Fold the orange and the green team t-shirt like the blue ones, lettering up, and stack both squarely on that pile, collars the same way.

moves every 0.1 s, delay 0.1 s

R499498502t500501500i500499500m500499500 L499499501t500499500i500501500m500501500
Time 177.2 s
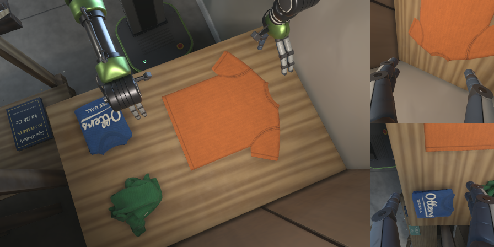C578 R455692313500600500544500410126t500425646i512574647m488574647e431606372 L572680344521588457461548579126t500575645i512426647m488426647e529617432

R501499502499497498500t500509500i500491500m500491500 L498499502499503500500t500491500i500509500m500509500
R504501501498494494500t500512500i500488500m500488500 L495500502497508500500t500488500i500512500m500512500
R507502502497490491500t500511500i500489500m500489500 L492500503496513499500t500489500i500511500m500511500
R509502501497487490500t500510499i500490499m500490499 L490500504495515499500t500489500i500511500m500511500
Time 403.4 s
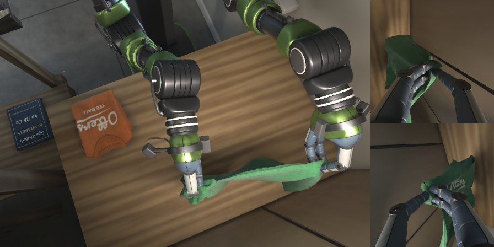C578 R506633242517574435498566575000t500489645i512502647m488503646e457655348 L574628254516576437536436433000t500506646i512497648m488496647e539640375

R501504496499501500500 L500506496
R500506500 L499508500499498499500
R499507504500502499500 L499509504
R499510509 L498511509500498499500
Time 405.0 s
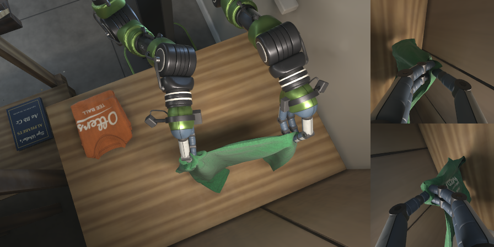C578 R502654264515576437504563577000t500489645i512502647m488503646e447670368 L570651277524576440539436434000t500506646i512497648m488496647e532662395

R494528536502501499500 L493529536503499499500
R493529536503501500500 L494529536503499500500
R494529536503501500500 L493530536503499500500
R494529536503501500500 L493531536503498500500
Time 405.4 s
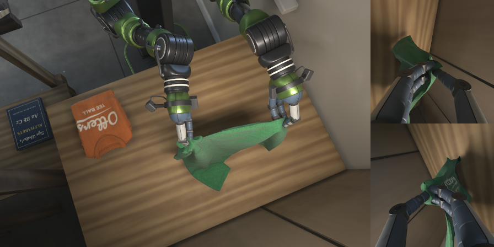C578 R501663276515578439505561579000t500489645i512502647m488503646e441675378 L568661288525578442539438432000t500506646i512497648m488496647e529669406

R494530536503501499500 L493532536503498500500
R493531536503501499500 L493532537
R493531536 L493532537503499500500
R493531536503502500500 L493533536503499500500
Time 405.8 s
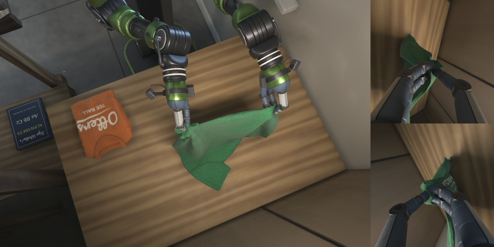C578 R499673287515579441506559581000t500489645i512502647m488503646e434678387 L565671300526580445540440431000t500506646i512497648m488496647e526674419

R494531536 L494533536503498500500
R494532535503502500500 L494534535503498500500
R494533535503501500500 L493534535503498500500
R494533535504501500500 L493535535503499501500
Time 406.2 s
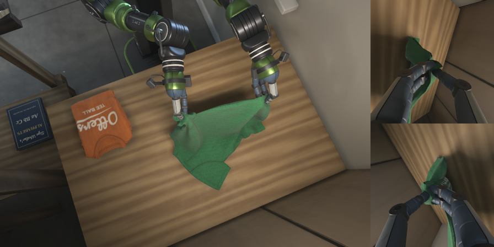C578 R497684298514581443508557582000t500489645i512502647m488504646e426679394 L564682311526581448542442430000t500506646i512497648m488496647e523678431

R494534536504501500500 L493535536504499501500
R494534535504501500500 L493536536504499501500
R493535535503501500500 L493536535
R494534534503501500500 L493536535503498500500
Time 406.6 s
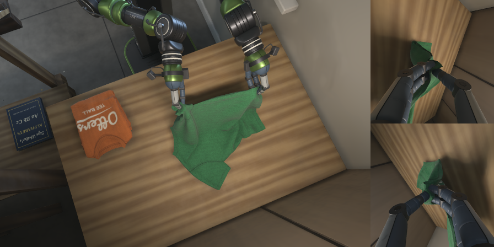C578 R495695310513583446509553584000t500489645i512502647m488504646e419679400 L561694322526584452543445428000t500506646i512497648m488496647e520679443

R494534534503501500500 L493535534503498501500
R494533533504502500500 L494534533504498501500
R494533532504501500500 L494534532
R494532531504501500500 L494533531503499501500
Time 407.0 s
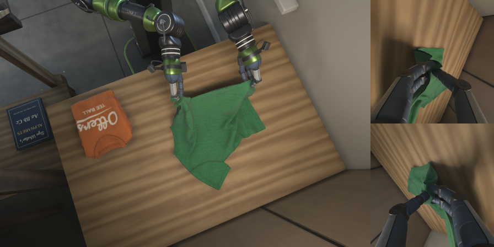C578 R493706320512585449510550586000t500489645i512502647m488504646e412679403 L559706333526585455545448427000t500506646i512497648m488496647e518679454

R494531531504501500500 L494532531503499501500
R494530530 L495531530503499501500
R494530529503502500500 L495531530503499500500
R495529528503502500500 L495530529503499501500
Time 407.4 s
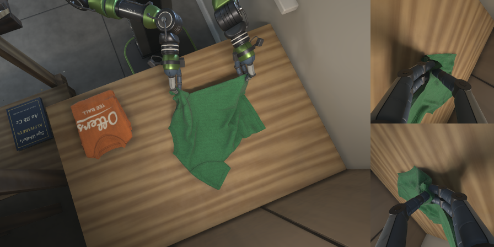C578 R491716330512587452511547587000t500489645i512502647m488504646e406678405 L558716342526587458546451426000t500506646i512497648m488496647e516678463

R495528527504502500500 L495529528503499501500
R496525526504501500500 L495525526503498501500
R495523525504501500500 L495523524504498501500
R496520523504501500500 L495520523
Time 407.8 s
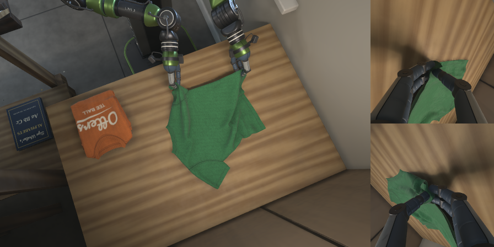C578 R490725338511589455512544589000t500489645i512502647m488504646e403678404 L556725351526589462548454425000t500506646i512497648m488496647e514677469

R496518522 L496518522503499501500
R496516521503501500500 L496516521503499501500
R496514520503501500500 L497514520503499501500
R497511517504502500500 L497511517503499501500
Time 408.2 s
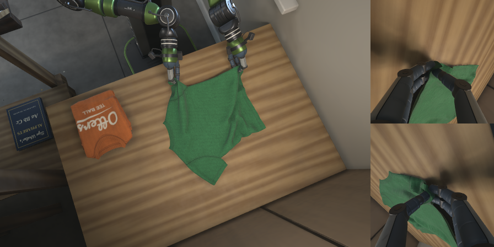C578 R488730345510590458513541590000t500489645i512502647m488504646e401677403 L555731357525590465549457424000t500506646i512497648m488496647e513676474

R497509514504502500500 L497509514503499501500
R498506510 L498505509
L499503506502498500500
hold
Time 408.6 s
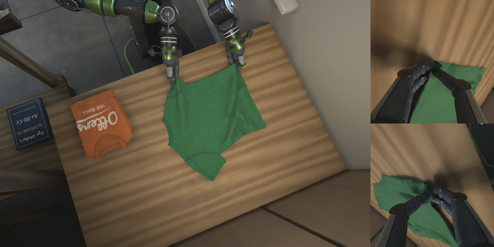C578 R488733349510591460515538591000t500489645i512502647m488504646e401677403 L554733361525591468551459424000t500506646i512497648m488496647e513675476

R500500502500501499500
R500500501 L499500501500500500500
hold
R499500500500500500500
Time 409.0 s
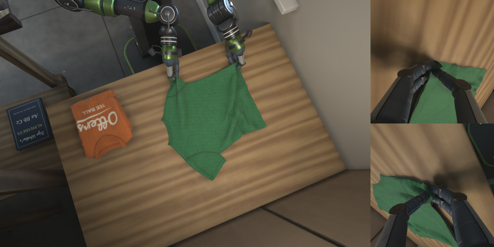C578 R488733349510591460516538591000t500489645i512502647m488504646e401677403 L554733362525592468551460424000t500506646i512497648m488496647e513675476

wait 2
R500500501502503500500 L500499500
R500500500505507500500
R500501500508510500500
R499501499510512500500
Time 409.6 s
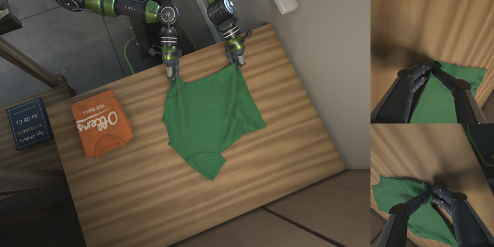C578 R487733349508592463519535592000t500489645i512502647m488504646e403678403 L554733361525592468551460424000t500506646i512497648m488496647e513675476

R499502500511514500500
R498502500512516500500
R499502500512517499500
R498502499513517500500
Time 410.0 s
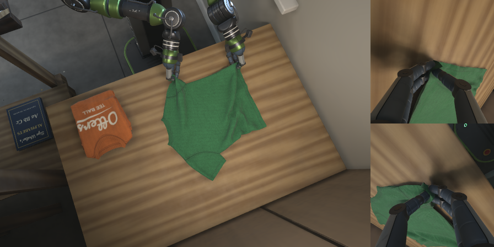C578 R487734349503596473534524591000t500490644i512502647m488504646e409679402 L554733361525592468551460424000t500506646i512497648m488496647e513675476

R499502499513517500500
R498502499513516500500
R498502499512515500500
R498502499511515499500
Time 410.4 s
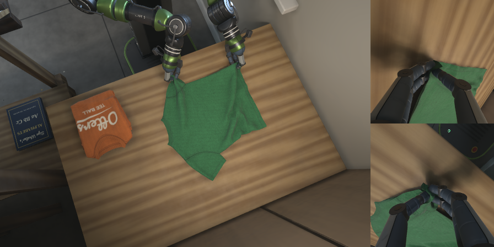C578 R487735349500599487550511586000t500490644i512502647m488504646e415679401 L554733361525592468551460424000t500506646i512497648m488496647e513675476

R498502500510513500500
R499502500509511500500
R499501500506508500500
hold
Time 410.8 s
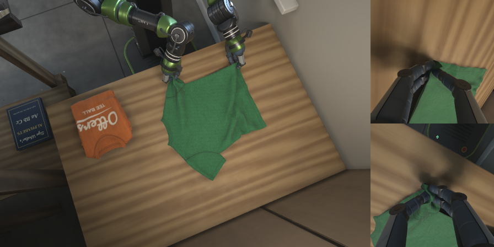C578 R486736349499600499562502578000t500490644i512502647m488504646e420679399 L554733361525592468551460424000t500506646i512497648m488496647e513675476

hold
hold
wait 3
R500501501
hold
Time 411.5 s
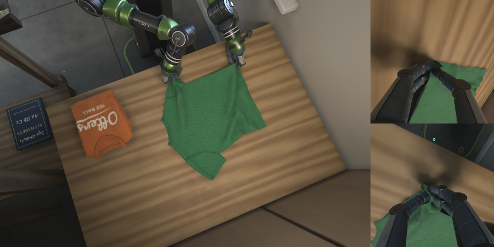C578 R486736349499600500564500577000t500490644i512502647m488504646e420679399 L554733361525592468551460424000t500506646i512497648m488496647e513675476

hold
hold
R499499500
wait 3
Rt500522489i500482490m500485492
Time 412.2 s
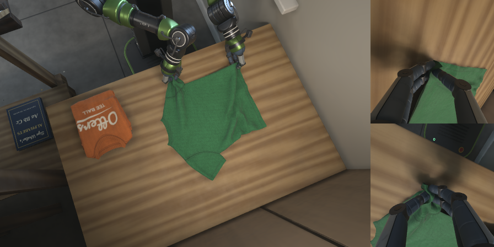C578 R486736349499600500564500577000t500490644i512502647m488504646e420679399 L554733361525592468551460424000t500506646i512497648m488496647e513675476

R499500502t500512494i500493495m500495496
R498500502t500493499i500514499m500514500
R497500503t500479501i500523500m500525501
R497500503t500475502i500522500m500523501
R497499503t500482502i500521501m500519501
R498499503t500493500i500512500m500509500
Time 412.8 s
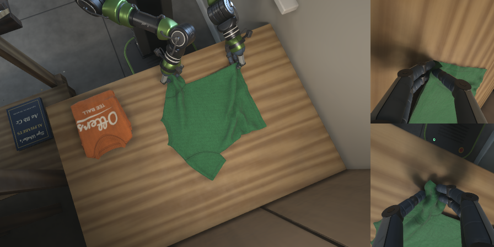C578 R486737349499600500564500577037t500470645i512523646m488526647e419679400 L554733361525592468551460424000t500506646i512497648m488496647e513675476

R498499503
R498500503
R497500503
R497500503
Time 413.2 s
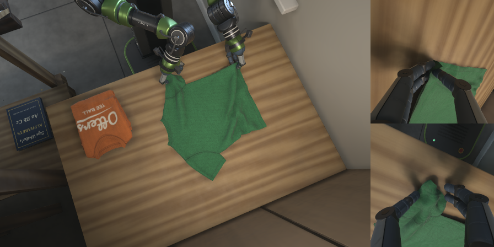C578 R485736350499600500564500577048t500467645i512532646m488532647e419679400 L554733361525592468551460424000t500506646i512497648m488496647e513675476

R497501503
R497501503
R497500503
R497500503
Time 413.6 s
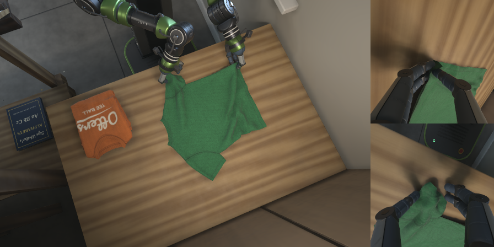C578 R484737351499600500564500577048t500467645i512532646m488532647e418679400 L554733361525592468551460424000t500506646i512497648m488496647e513675476

R497500503
R498500503
R498500502
R499500502
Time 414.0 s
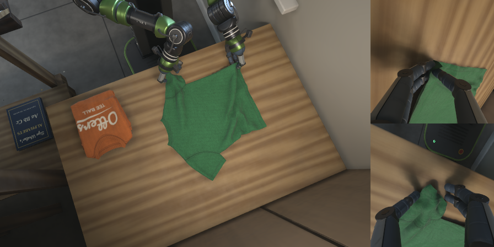C578 R484737352499600500564500577048t500467645i512532646m488532647e417679401 L554733361525592468551460424000t500506646i512497648m488496647e513675476

R499501501
hold
hold
hold
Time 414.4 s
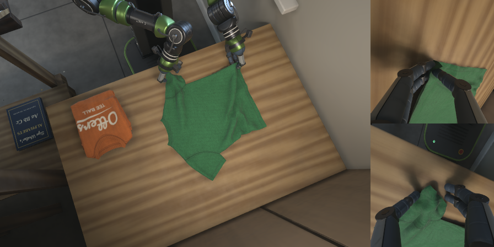C578 R483737352499600500564500577048t500467645i512532646m488532647e417679401 L554733361525592468551460424000t500506646i512497648m488496647e513675476

hold
R499495500t500496500i500504500m500504500 L501500501
R499490500500501499500 L503500500
R499486499 L504500500
R499486499500502499500 L505499499
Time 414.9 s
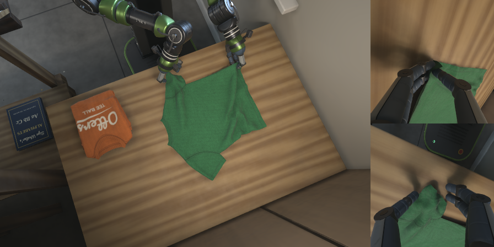C578 R483735352500600500565500576055t500463645i512535646m488535647e416679401 L555733361525592468551460424000t500506646i512497648m488496647e513675475

R500488498 L505499500
R500490498500503500500 L505499500
R501492496499504500500 L504500500
R502494493499505500500 L504500500
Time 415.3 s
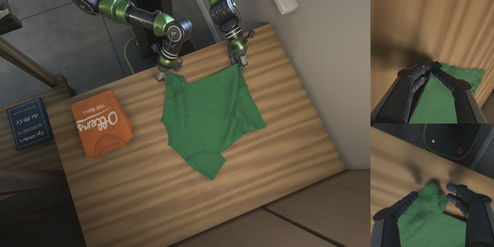C578 R483732351500600500567500574056t500463645i512536646m488536647e417679401 L557733361525592468551460424000t500506646i512497648m488496647e512676475

R504496489500506500500 L503500500
R506497485500507500500 L503500500
R508497482500507500500 L502500500
R509497480500507500500 L502500500
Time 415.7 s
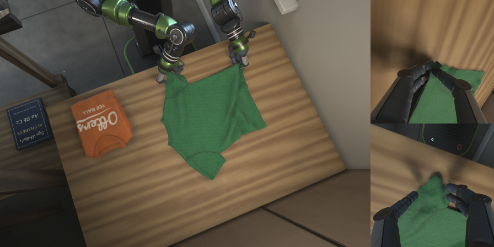C578 R485731346500600500572500569056t500463645i512536646m488536647e421679399 L558733361525592468551460424000t500506646i512497648m488496647e512676474

R509498479500507500500 L502499500
R509498479500507500500
R508498481500507500500 L501499500
R507499483499507500500
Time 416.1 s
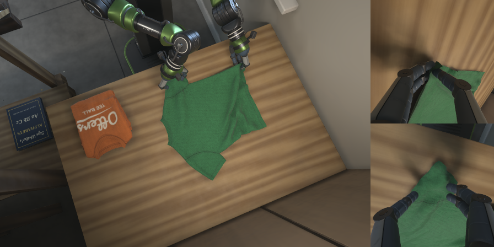C578 R488730340500600500577500564056t500463645i512536646m488536647e428679395 L559733361525592468551460424000t500506646i512497648m488496647e512676474

R507500485499506500500
R506503488499505500500
R505505490500505500500
R503507492500504500500
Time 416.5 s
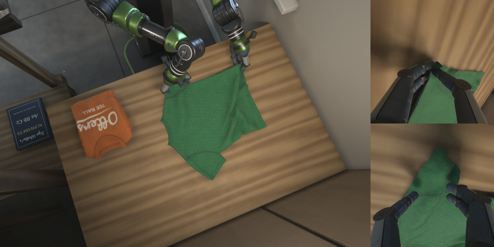C578 R491731335500600500581500559056t500463645i512536646m488536647e432678392 L559733360525592468551460424000t500506646i512497648m488496647e512676473

R502506494500503500500
hold
hold
hold
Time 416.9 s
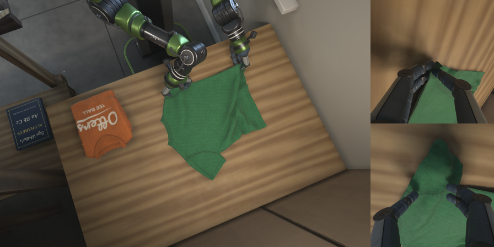C578 R491732333500600500583500556056t500463645i512536646m488536647e434678391 L559733361525592468551460424000t500506646i512497648m488496647e512676473

hold
R499502501
R499505502
R499508502
R499510502
R499510502500501499500
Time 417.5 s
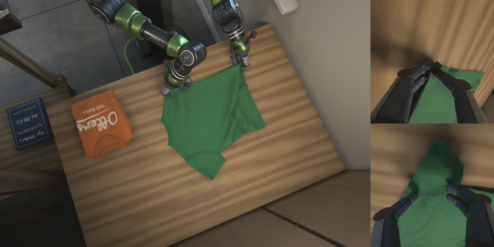C578 R491734334500600500583500556056t500463645i512536646m488536647e433678391 L559733361525592468551460424000t500506646i512497648m488496647e512676474

R499509502
hold
R499503501500500500500
hold
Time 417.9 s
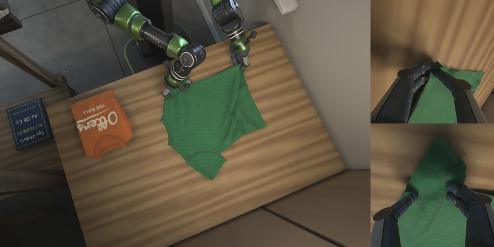C578 R491737334501600500583500556056t500463645i512536646m488536647e433678391 L559733361525592468551460424000t500506646i512497648m488496647e512676473

hold
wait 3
R499501500
hold
hold
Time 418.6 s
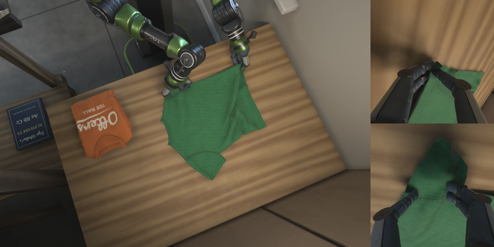C578 R491737334500600500583500556056t500463645i512536646m488536647e433678391 L559733361525592468551460424000t500506646i512497648m488496647e512676473

hold
hold
R500501501
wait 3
R499501500t500492500i500510500m500510500
R497501500i500512500m500512500
Rt500493500i500512500m500512500
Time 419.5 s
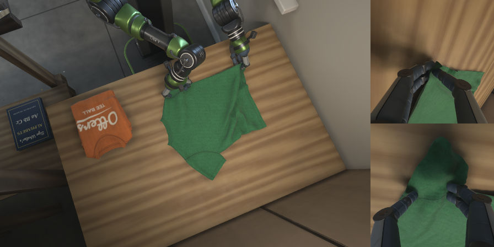C578 R491738334501600500583500556063t500459645i512539646m488539646e433678391 L559733361525592468551460424000t500506646i512497648m488496647e512676473

R496501501t500496500i500509500m500509500
R496501501t500496501
R495501500
R495501500t500497500i500502500m500502500
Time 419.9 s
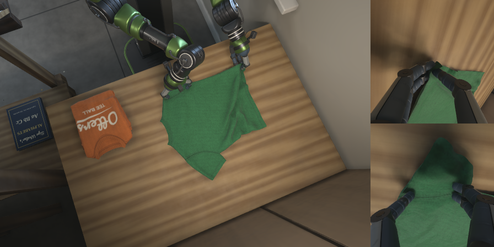C578 R490738334501600500583499556076t500455646i512548646m488548646e432678391 L559733360525592468551460424000t500506646i512497648m488496647e512676473

R495501500t500503499i500498500m500498500
Rt500508499i500493500m500493500
Rt500513499i500488500m500488500
Rt500511499i500489500
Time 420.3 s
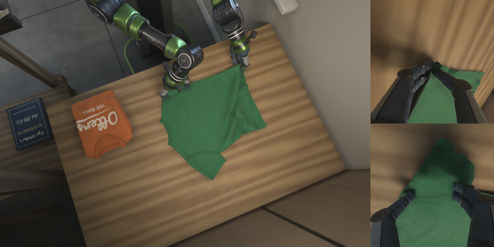C578 R489738334501600500583499556068t500460645i512546646m488546646e432678391 L559733361525592468551460424000t500506646i512497648m488496647e512676473

R498501500i500492500m500492500
Rt500504500i500494500m500493500
hold
Rt500500501m500496500
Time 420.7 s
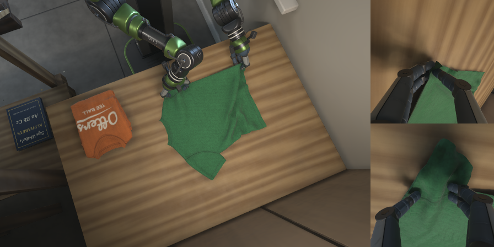C578 R489738333501600500583499556051t500469644i512537646m488538646e432678391 L559733361525592468551460424000t500506646i512497648m488496647e512676473

hold
Rm500497500
hold
R499499501500500500500t500501500i500497500m500496500
R499494501500499501500t500509498i500492499m500490499
R499488501500497501500t500517495i500485498m500484498
R500484501500496501500t500523492i500481496m500480496
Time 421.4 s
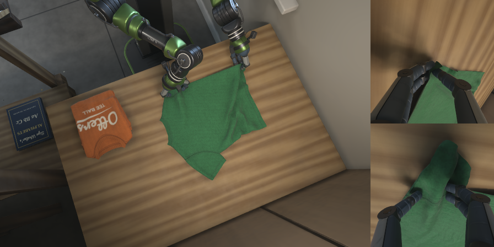C578 R489736334500600500582500557034t500477643i512528645m488528646e432679392 L559734360525592468551460424000t500506646i512497648m488496647e512676473

R501482502500496501500t500519493i500483496m500483496
R501483503500496501500t500489505i500503502m500503502
R501486502500496500500
hold
